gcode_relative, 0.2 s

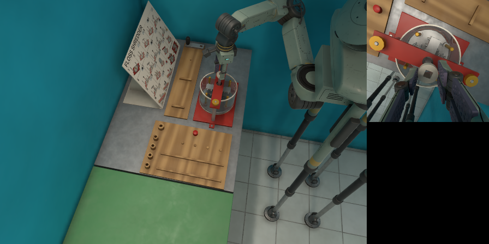R 568 -64 1009, 0 0 -100, 39 -92 0, 32. Base. Camera 534 832 2009, 11 -52 -84, -98 -21 0

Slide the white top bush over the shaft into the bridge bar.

G91 G1 X0.8 Y-0.1 Z-8.1 A0.0 B0.0 C0.0 S22.6
